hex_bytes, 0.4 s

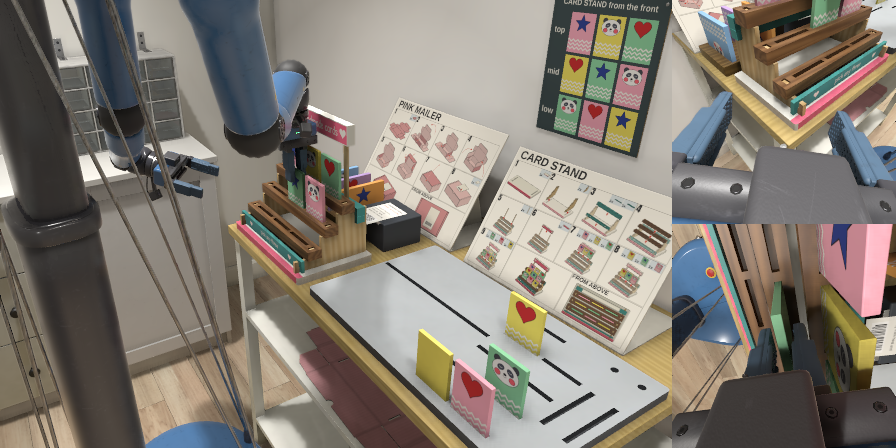R -98 483 1241, 0 100 0, 85 0 53, 19. L -338 546 1364, 95 25 -17, -23 19 -96, 94. Base. Camera 666, 0 44 90, 100 1 0

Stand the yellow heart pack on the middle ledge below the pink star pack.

7F57FE796800800800CC6800800800800800800000800800800
